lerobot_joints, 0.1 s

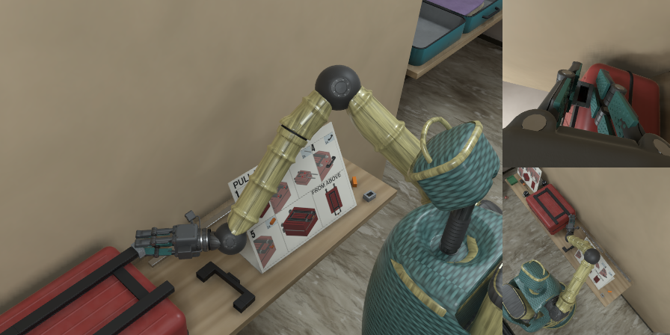R joints 128 -10 54 108 0 56 53, 671 417 202, 68 73 -5, -1 -6 -100, 25. Torso joints 437. Camera -233 929 1412, 51 -52 -68, -70 -71 1
{"j1.pos": 128.0, "j2.pos": -9.6, "j3.pos": 53.9, "j4.pos": 108.1, "j5.pos": -0.5, "j6.pos": 56.2, "j7.pos": 52.9, "grip.pos": 23, "t1.pos": 436.8}

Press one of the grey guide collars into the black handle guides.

{"j1.pos": 127.7, "j2.pos": -9.8, "j3.pos": 53.9, "j4.pos": 107.7, "j5.pos": -0.5, "j6.pos": 56.2, "j7.pos": 52.9, "grip.pos": 0, "t1.pos": 436.8}
